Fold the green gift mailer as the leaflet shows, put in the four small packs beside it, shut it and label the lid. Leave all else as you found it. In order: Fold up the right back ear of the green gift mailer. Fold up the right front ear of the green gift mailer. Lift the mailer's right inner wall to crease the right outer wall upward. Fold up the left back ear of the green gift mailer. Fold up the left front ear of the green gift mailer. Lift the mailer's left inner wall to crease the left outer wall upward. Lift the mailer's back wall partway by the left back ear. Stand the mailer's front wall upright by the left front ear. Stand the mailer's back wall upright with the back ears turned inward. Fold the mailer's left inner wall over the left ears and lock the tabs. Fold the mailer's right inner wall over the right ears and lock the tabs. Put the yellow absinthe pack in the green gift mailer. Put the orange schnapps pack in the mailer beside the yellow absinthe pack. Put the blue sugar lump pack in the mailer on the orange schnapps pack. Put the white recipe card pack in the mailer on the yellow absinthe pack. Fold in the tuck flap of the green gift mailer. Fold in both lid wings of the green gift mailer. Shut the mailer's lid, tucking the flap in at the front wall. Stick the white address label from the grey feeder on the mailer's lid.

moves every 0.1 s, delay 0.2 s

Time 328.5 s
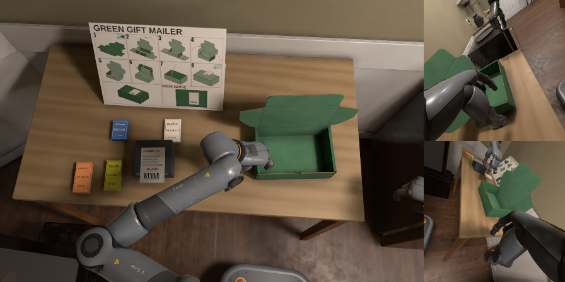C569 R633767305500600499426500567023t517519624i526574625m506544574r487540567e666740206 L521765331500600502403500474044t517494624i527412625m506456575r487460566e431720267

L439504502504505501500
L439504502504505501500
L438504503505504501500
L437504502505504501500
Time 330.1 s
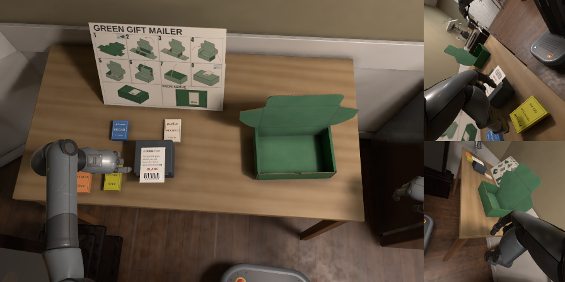C569 R633767305500600499426500567023t517519624i526574625m506544574r487540567e666740206 L417775335501595531400501501055t516502624i528406625m506456575r487460566e423715243

hold
hold
L500519500t501496500i500504500
L499538500
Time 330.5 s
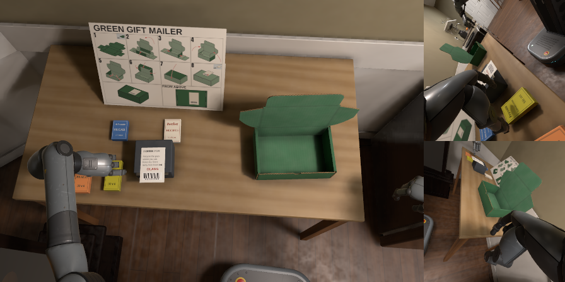C569 R633767305500600499426501567023t517519624i526574625m506544574r487540567e666740206 L414780335501595531400500501055t516502624i528406625m506456575r487460566e424718245

L499541500500501500500t500496500
L499532500t500496500i500504500
L500524499t500496500
L501518499t500496500i500504500
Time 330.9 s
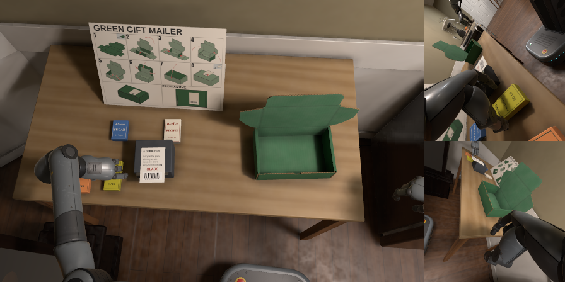C569 R633767305500600499426501567023t517519624i526574625m506544574r487540567e666740206 L413792335501595531400500502049t517498624i528409625m506456575r487460566e426725248

L501510500t500496500i500504500
Li500504500
L499506500t500497500i500505500
Lt500497500
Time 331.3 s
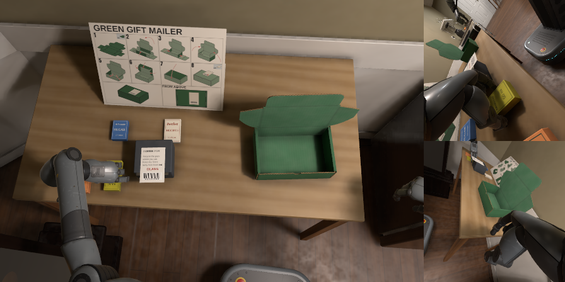C569 R633767305500600499426500567023t517519624i526574625m506544574r487540567e666740206 L414798335501595531400501502043t517494624i527413625m506456575r487460566e428729250

Li500505500
Lt500498500
Lt500498500
Lt500503500i500506500
hold
Li500501500
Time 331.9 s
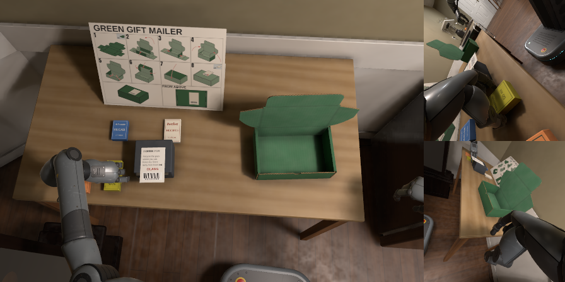C569 R633767305500600499426500567023t517519624i526574625m506544574r487540567e666740206 L414798335502595531400501502039t517490624i527414625m506456575r487460566e428729250

Lt500497500i500505500m500500499
Lt500491500i499509500m500500497r500500498
Lt500487499i499514499r500500497
L498503500t500489499i499515499m500500497
L498499500t501491499i499515499m500500497r500500497
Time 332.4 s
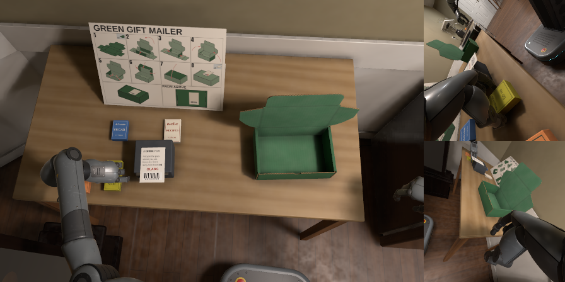C569 R633767305500600499426500567023t517519624i526574625m506544574r487540567e666740206 L414798335502595531400501502037t517488624i527414625m506456573r487459565e428729250

L498497500t501491499i499513499m500500497r500500497
Lt501489499i499512499m500500497
Lt501487498i499512498m500500497r500500497
Lt501486498i499513498m500500497
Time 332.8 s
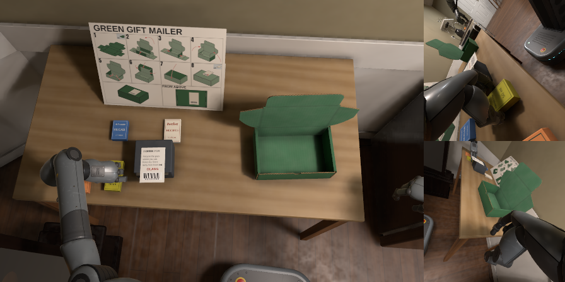C569 R632767305500600499426501567023t517519624i526574625m506544574r487540567e666740206 L413798335501595531400500502028t517484624i526423625m506456570r487459562e428728250

Lt502486498m500500497r500499497
Lm500500497
hold
L499499501t503487498m500499498r500499499
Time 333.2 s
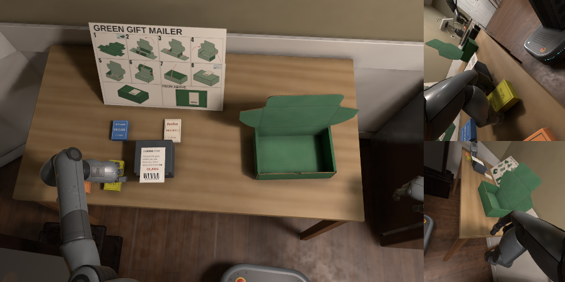C569 R633767305500600499426501567023t517519624i526574625m506544574r487540567e666740206 L413798335501595531400500502028t516483623i526423625m506456566r487459558e428728249

hold
hold
hold
L500473499e493483493
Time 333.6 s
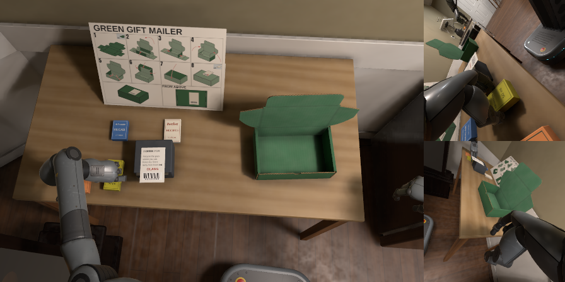C569 R633767305500600499426501567023t517519624i526574625m506544574r487540567e666740206 L413797335501595531400500502028t516483623i526423625m506455564r487458557e428728250

L502447500e488469487
L511437501
L525446502
L542465505
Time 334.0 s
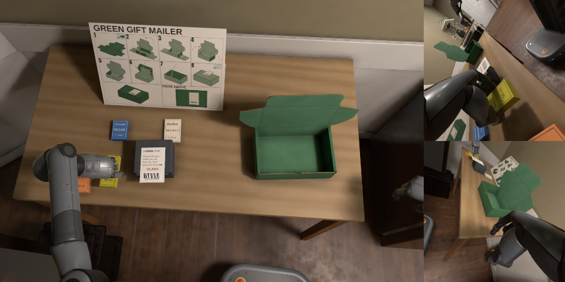C569 R632767305500600499426501567023t517519624i526574625m506544574r487540567e666740206 L414783335500595531400500502028t516483623i526423625m506455564r487458557e425721247

L556485507500499499500e497488489
L562496507e498492493
L564498506e499494498
L564499506
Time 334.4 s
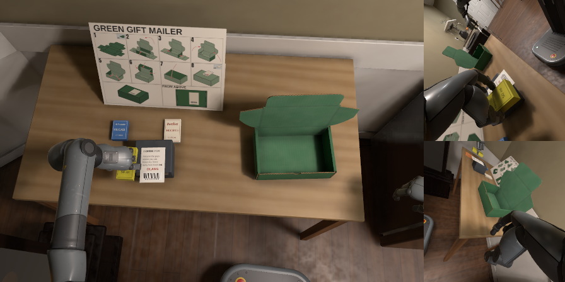C569 R633767305500600499426501567023t517519624i526574625m506544574r487540567e666740206 L433771338500595531400500501028t516483623i526423625m506455564r487458557e423713241

L564500507
L564500508
L564500508500499500500e502499517
L564499507e504501522
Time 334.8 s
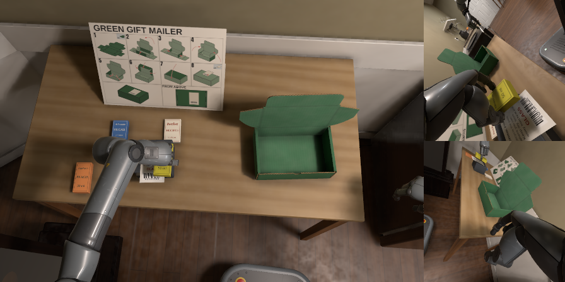C569 R633767305500600499426501567023t517519624i526574625m506544574r487540567e666740206 L461771340500595531400500501028t516483623i526423625m506455564r487458557e422711242

L564499507
L565499508
L564500508
L564499508502499499500
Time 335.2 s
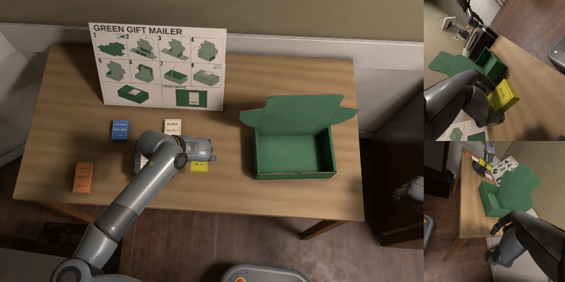C569 R633767305500600499426501567023t517519624i526574625m506544574r487540567e666740206 L488771343499595530400499500028t516483623i526423625m506455564r487458557e424713252

L565499508
L566499508
L566499508
L565499508
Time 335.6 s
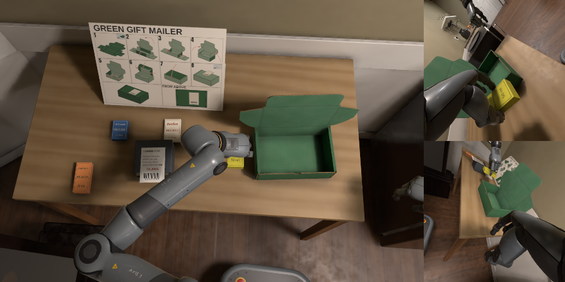C569 R633767305500600499426501567023t517519624i526574625m506544574r487540567e666740206 L515771346499595531400500499028t516483623i526423625m506455564r487458557e431724265

L565500508
L564500508501499500500
L565499507
L565499507
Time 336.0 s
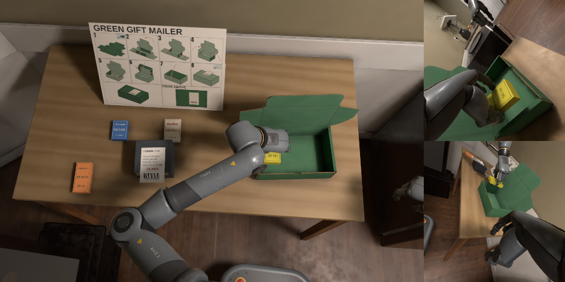C569 R633767305500600499426501567023t517519624i526574625m506544574r487540567e666740206 L543771350499595530400500499028t516483623i526423625m506455564r487458557e447734281

L561500507
L539500505
L514499502
hold
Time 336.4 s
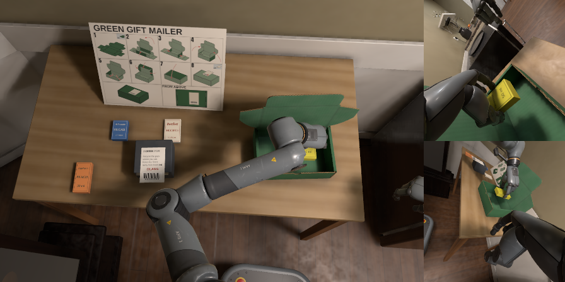C569 R633767305500600499426501567023t517519624i526574625m506544574r487540567e666740206 L569771352499595530400500498028t516483623i526423625m506455564r487458557e467739294

R498499500
hold
hold
R501500499 L502500500t504487498r500499499
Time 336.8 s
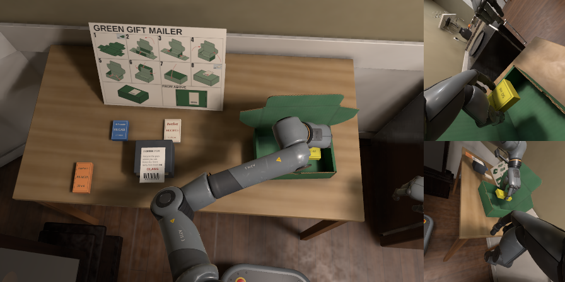C569 R632767305500600499426501567023t517519624i526574625m506544574r487540567e666740206 L569771353499595531400500498028t516483623i526423625m506455564r487458557e470739295

L502500501
hold
L500500500
hold
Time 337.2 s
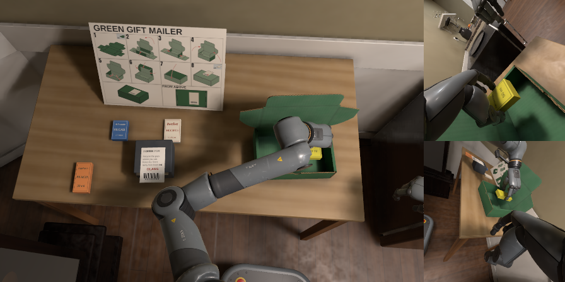C569 R633767305500600499426501567023t517519624i526574625m506544574r487540567e666740206 L570771353499595531400500498028t518484623i526423625m506455564r486457556e470739295

hold
L500516499t501487498
L501533499
L501540499
L500537500
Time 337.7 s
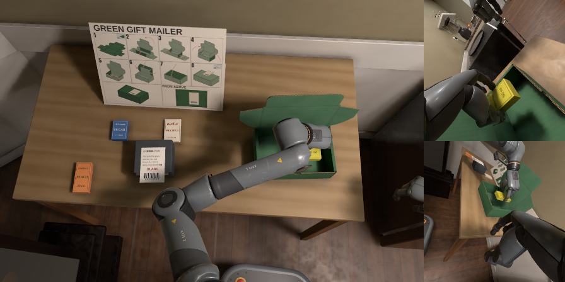C569 R633767305500600499426501567023t517519624i526574625m506544574r487540567e666740206 L570776353499595531400500498028t518484623i526423625m506455564r486457556e471740295

R500500500 L499534500
L500530499
L500522499
L500515500
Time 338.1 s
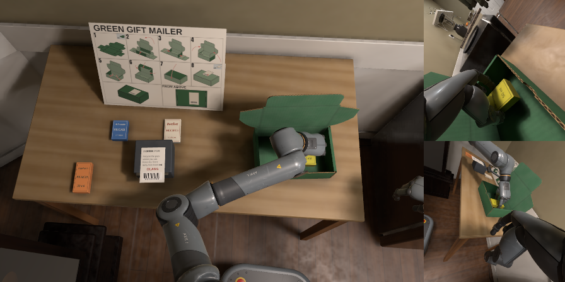C569 R633767305500600499426501567023t517519624i526574625m506544574r487540567e666740206 L570792353499595531400500498028t517484623i526423625m506455564r486457556e472745291

L500507500
hold
hold
hold
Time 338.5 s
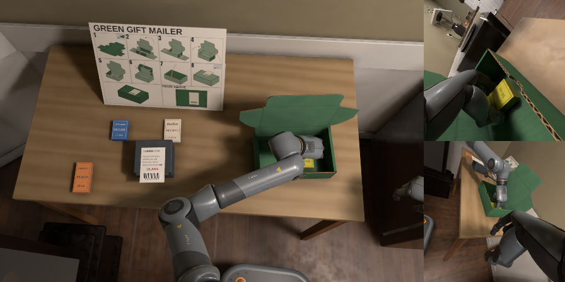C569 R633767305500600499426501567023t517519624i526574625m506544574r487540567e666740206 L570797353499595531400500498028t517484623i526423625m506455564r486457556e473747290

hold
hold
L499499500
L498499499
L499499499
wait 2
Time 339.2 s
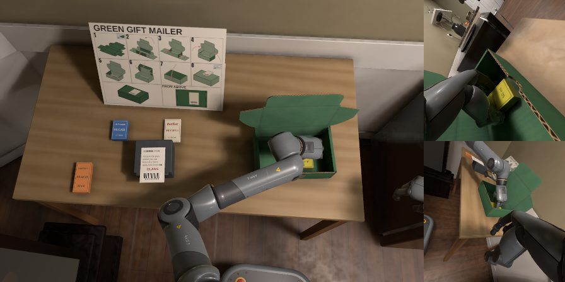C569 R633767305500600499426501567023t517519624i526574625m506544574r487540567e666740206 L570797353499595531400500498028t517484623i526423625m506455564r486457556e473748289

Lt501493499i499507499
Lt500501500i500501500
L500499500i500499500
Lt500501500i500498500
Lt500501500i500498500
Lt500502500i500497500
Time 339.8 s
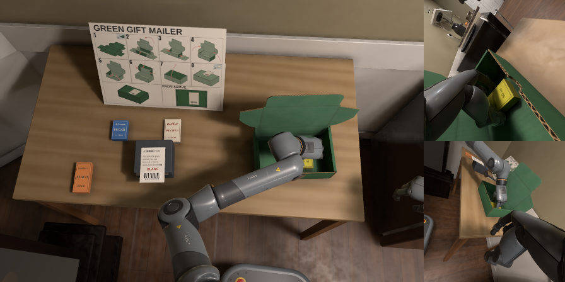C569 R633767305500600499426501567023t517519624i526574625m506544574r487540567e666740206 L570797353499595531400500498031t517486623i526421625m506455564r486457556e473748290

Lt500510500i501492500m500501504r500502504
Lt500514500i501487500m500500506r500503506
Lt500514500i501487500m500500506r500502507
Lm500500506r500501506
Lm500501505r500500504
